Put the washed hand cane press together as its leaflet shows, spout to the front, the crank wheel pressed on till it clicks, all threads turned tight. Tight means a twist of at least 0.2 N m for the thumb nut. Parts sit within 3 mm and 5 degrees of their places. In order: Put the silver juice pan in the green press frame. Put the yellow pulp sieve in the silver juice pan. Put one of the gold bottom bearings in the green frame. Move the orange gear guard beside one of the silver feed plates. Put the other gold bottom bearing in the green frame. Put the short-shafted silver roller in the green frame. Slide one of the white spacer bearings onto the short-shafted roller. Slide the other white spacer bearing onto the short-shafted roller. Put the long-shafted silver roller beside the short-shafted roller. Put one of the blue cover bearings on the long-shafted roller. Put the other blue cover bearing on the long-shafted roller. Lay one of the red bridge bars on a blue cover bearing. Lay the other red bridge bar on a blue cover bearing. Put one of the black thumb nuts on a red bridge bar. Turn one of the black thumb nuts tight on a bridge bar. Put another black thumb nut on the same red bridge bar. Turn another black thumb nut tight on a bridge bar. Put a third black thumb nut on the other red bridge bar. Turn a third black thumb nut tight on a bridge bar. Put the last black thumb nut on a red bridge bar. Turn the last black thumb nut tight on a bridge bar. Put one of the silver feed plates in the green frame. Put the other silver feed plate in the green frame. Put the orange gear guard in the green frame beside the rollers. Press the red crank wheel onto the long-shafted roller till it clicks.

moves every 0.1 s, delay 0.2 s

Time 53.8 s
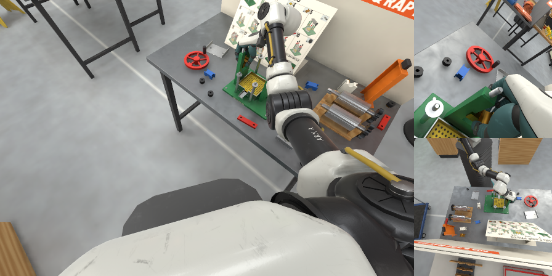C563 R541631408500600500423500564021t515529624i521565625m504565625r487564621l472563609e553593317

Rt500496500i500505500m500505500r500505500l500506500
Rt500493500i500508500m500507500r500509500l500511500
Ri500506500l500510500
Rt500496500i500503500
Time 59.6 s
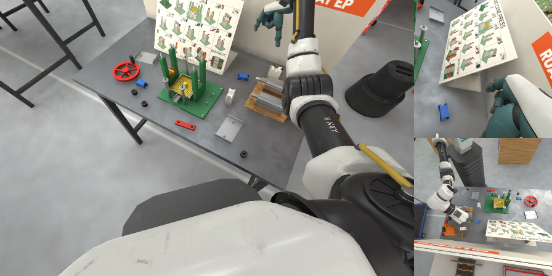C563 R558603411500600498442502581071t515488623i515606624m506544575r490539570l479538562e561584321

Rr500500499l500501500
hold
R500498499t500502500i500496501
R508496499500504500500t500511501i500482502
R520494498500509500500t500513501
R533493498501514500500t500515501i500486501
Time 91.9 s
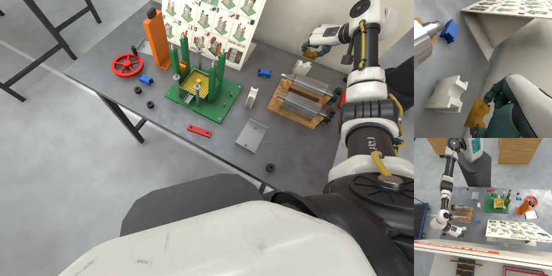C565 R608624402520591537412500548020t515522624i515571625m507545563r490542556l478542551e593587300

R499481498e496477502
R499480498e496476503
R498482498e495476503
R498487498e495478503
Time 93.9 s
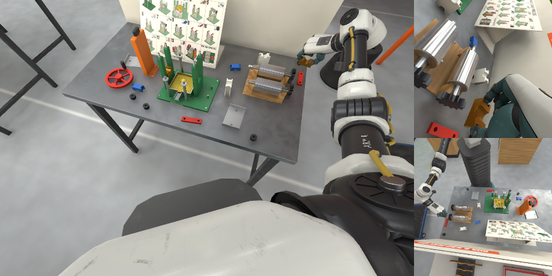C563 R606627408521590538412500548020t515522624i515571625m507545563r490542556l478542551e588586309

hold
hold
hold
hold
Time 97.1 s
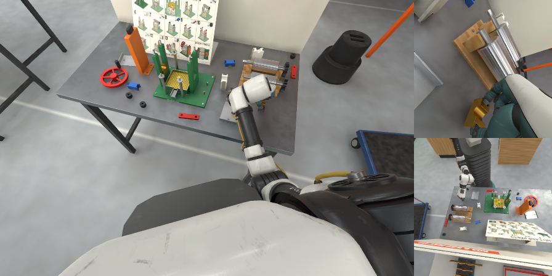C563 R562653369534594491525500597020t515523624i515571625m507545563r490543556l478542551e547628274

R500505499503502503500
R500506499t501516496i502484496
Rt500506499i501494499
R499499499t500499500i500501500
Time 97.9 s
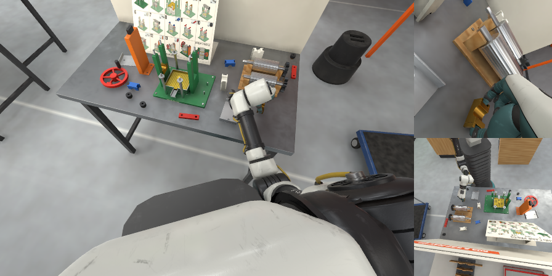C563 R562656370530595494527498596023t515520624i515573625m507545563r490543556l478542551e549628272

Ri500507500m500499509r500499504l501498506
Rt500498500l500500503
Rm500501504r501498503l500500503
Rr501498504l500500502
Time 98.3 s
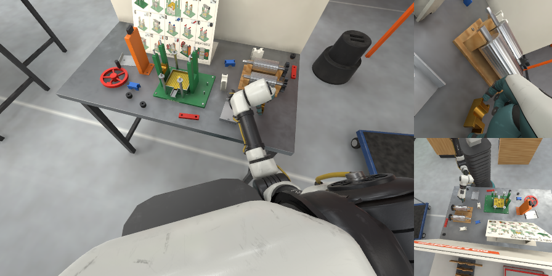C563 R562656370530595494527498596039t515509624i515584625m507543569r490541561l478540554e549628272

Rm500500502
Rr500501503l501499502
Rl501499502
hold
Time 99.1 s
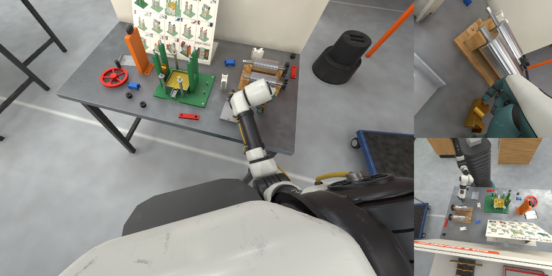C563 R562656370530595494527498596040t515509624i515584625m507543574r490540566l479539560e549628272

hold
hold
R499498500
hold
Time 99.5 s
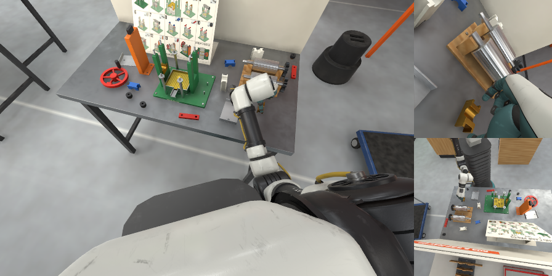C563 R562650370530595494527498596040t515509624i515584625m507543574r490540566l479539560e549628273

Rt500498501i501503501m499500504r500500501
Rt500492501i502511501m499501520r500498512l500499504
Rt500484500i505517500m498522542r498508537l500501526
Rt501482498i505517498m498555545r495543553l497523546
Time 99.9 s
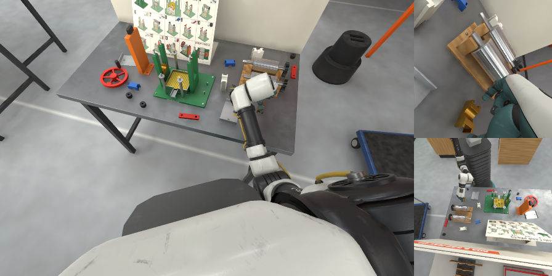C563 R562650370530595494527498596042t515508625i515586626m506543577r490540567l479539560e549628274

Ri504511498m499554530r495567542l491558540
Rm500539510r498553520l492564517
Rt500497499m500519500r502530501l495543498
Rr502511498l500517494
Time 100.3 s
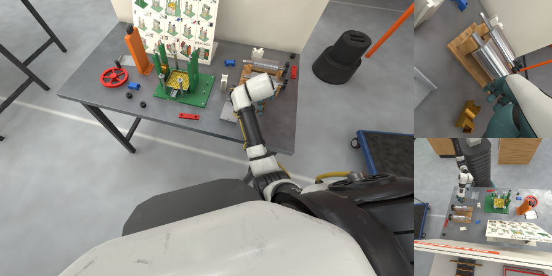C563 R562650370530595494527498596095t515490623i521605624m504593626r485588624l474574609e549628274

Rl501505497
Rr500503499
hold
hold
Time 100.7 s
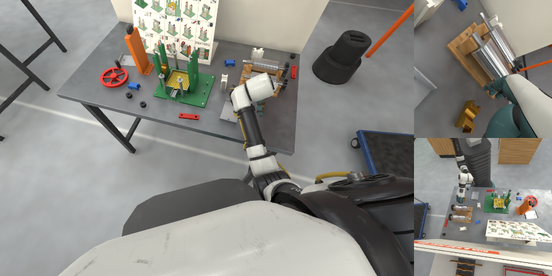C563 R562650370530595494527498596096t515488623i521606624m504606625r487607622l472603603e549628274

hold
R499496498499493502500t500516502i500491501m500490500r500490500l500491504
R499495498498485503500t500518502i500488501m500488500r500487500l500489505
R501493498498479504500t500516501i500486500m500488500r500488500l500488504
R501492497497475505500t500512500i500489500m500488500r500488500l499487501
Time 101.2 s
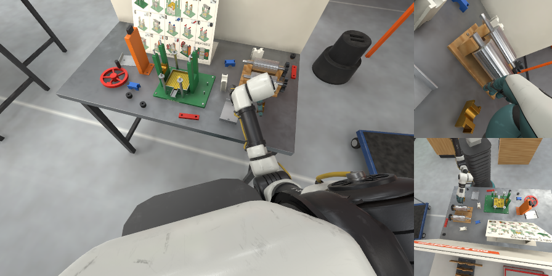C563 R562650370529595494523499597096t515490623i521604625m504604625r487605622l473599605e550628273

R500491497497472505500t500512500i500488500m500488500r500488500l500489500
R499491498497471506500t500507500i500487500m500488500r500488500l500496500
R499491498497472506500t500505500i500489500m500489500r500489500l500498500
R500491498496472506500t500503500i500495500m500495500r500495500
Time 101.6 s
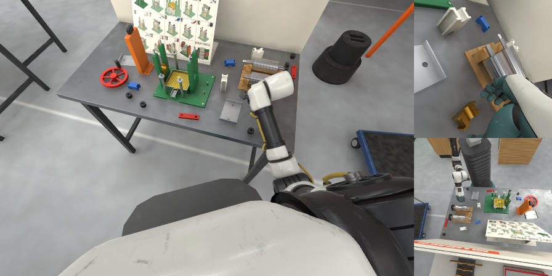C563 R562647369524597500486503599062t515510624i521587625m504588625r488588622l473581609e565626272

R500492498496471506500i500498500m500496500r500496500
R500492498497471506500t500499500m500499500
R500491498497472506500t500506500i500495500m500497500
R500491499496472506500t499500500i501500500m499500500
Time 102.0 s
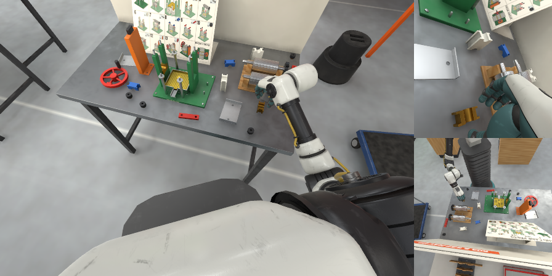C563 R561645369516599503446506584047t515516625i521577625m504578625r488578622l473579609e584617273

R500491499496472506500t500509499i500496500m500498500
R500492499497473506500t500499500i500502500m500501500
R500492499497476505500m501500500
R499493499497481504500
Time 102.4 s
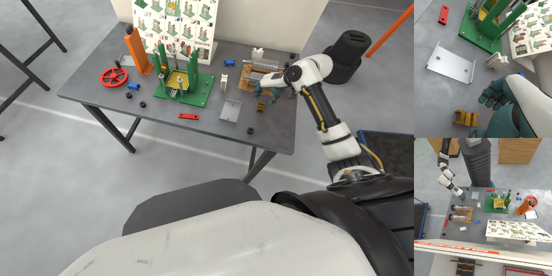C563 R561642368506600503415504553042t515518624i521575625m504576625r488577622l473579609e594607280

R499495500499489502500
hold
hold
R499510498
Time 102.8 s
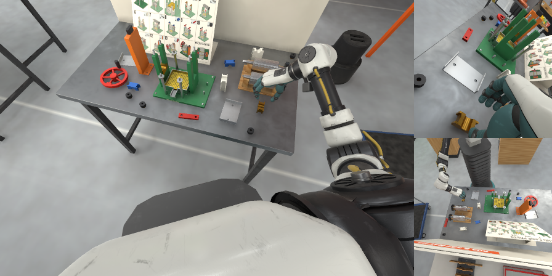C563 R561639368500600500404500527044t515517625i521576625m504577625r488577622l473579609e592604286

R500522499499501500500
R500528499
R500528499
R499526499
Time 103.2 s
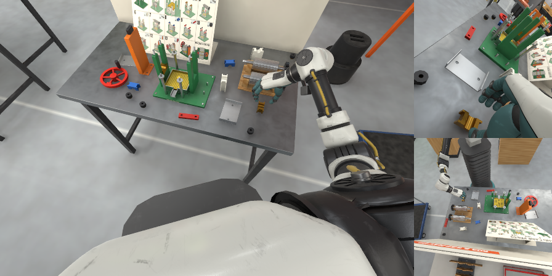C563 R561645368500600500404500527044t515517625i521576625m505577625r488577622l473579609e590606286

R499520499
R499510499
hold
hold
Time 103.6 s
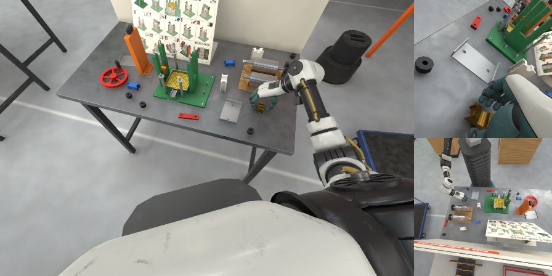C563 R561656368500600499404500527044t515517625i521576625m505577625r488577622l473579609e586610285

hold
R500498499t500512500i500488500m499488500r500488500l500488500
hold
Rt500511500i500489500m500489500r500489500l500489500
Rt500507498i500496499m500498499
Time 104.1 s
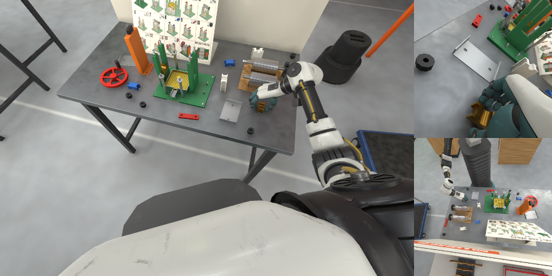C563 R561657368500600499404500527040t515519625i521574625m504575625r487575622l472577609e586610285

Rt501515496i500494498m500498499r500496500l500497500
Rt502524491i500489496m500496497r500497499
R499494499t502522492r500496499
R499487499t501522492i499487496m501493498l500498500
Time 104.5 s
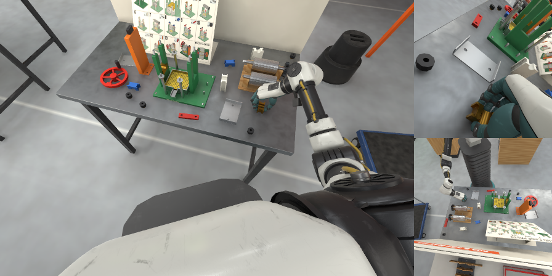C563 R561657368500600499404500527023t515528624i521565625m504566625r487565622l472566609e586610285

R499481499t501521493i499486496
R499477499i499485496r501496499
R499480499t500521493
R499489499
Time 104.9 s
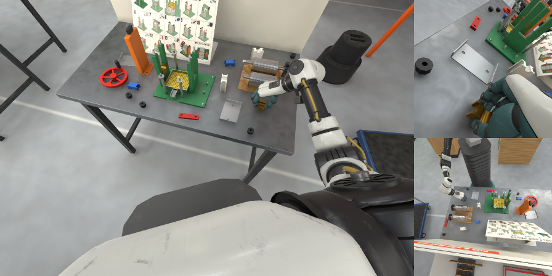C563 R561653368500600499404500527020t516530624i521566625m504566625r487565622l472563609e587609285

Rt500520494i500487496m500495498
Rt500518494i500488496
Rt499517495i500489497
R493493501t499517495i499490497m500496499
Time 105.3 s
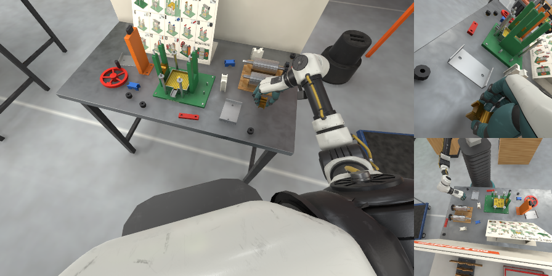C563 R561649368500600499404500527021t516530624i521565625m504565625r488564622l472563609e589608285

R483487506t499516495
R470479511500499501500
R460473514r500497499
R454469516501498500500t499516495i500491497
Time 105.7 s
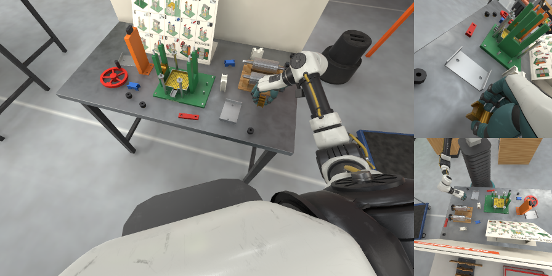C563 R558647369500600499404500527021t516529624i521565625m504565625r488564622l472563609e586609287

R453467517501498500500t499515495
R452465517m500497499
R452465517500499501500t499516495
R452465517501498501500t500519494i500490497m500496498
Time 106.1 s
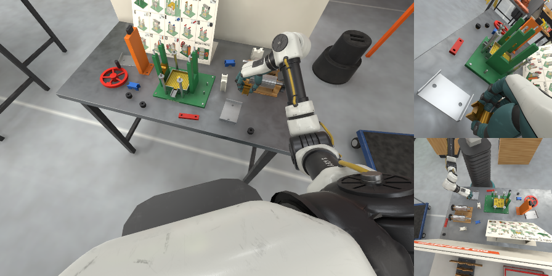C563 R539635376499600500403499525021t516529624i521565625m504565625r488564622l472563609e569610298

R453465517t500521493i500489497m500495498
R453466517501499500500i500488497r500496499
R451466517501499501500
R451468517500498501500t500521493i499488496
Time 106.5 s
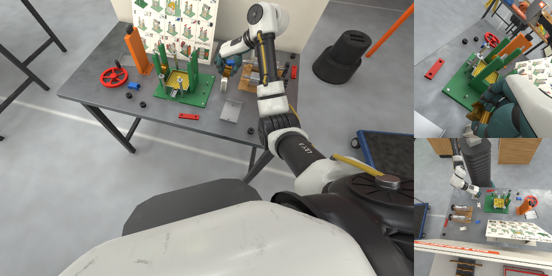C563 R519620384498600500403498523021t515529624i521565625m504565625r488564622l472563609e548604309

R452470517
R456477515501499501500t500520494
R464487512502499501500t500519494i500489497m501496499
R478501507
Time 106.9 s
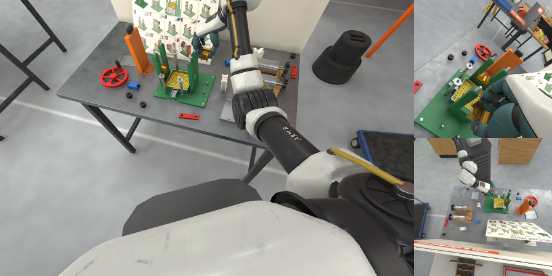C563 R498607392497600499402497521021t515529624i521565625m504565625r487564622l472563609e530590318

R491513502
R498515500
R500507499t499517495i500490497
hold
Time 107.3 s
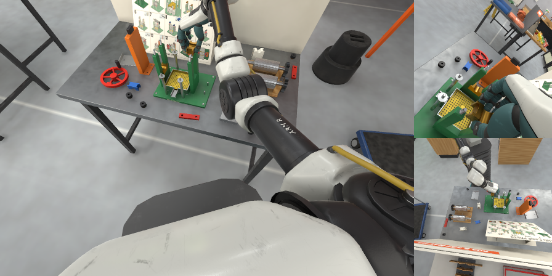C563 R487608396496600501402496520021t516529624i521565625m504565625r487564622l472563609e523584319

R499498498t499516495i499491497
Rm500497498
Rm500497499
Rt499517495
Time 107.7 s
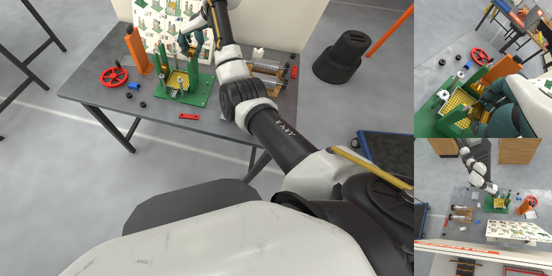C563 R487610396496600501402496520021t515529624i521565625m504565625r487564622l472563609e523585319

R499498499500501498500t499519494i500489497m500496499r501496498
R499500499500502497500t499520494
R498503498
R499508498r500497499
